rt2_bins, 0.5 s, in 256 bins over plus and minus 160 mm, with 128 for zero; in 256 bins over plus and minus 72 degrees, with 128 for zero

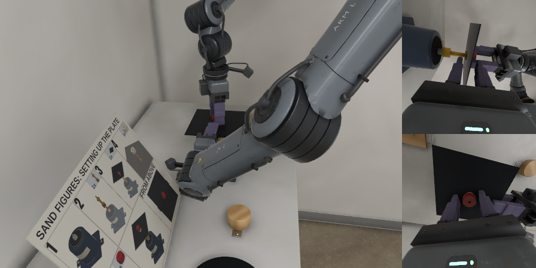R 402 -93 187, 0 0 -100, -39 92 0, 46. L 403 -33 168, -1 -100 6, 0 6 100, 30. Base. Camera 244 750 640, 21 -83 -51, -98 -21 -5

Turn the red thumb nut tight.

0 120 124 158 128 118 139 131 112 162 129 128 128 128 173 128 128 128
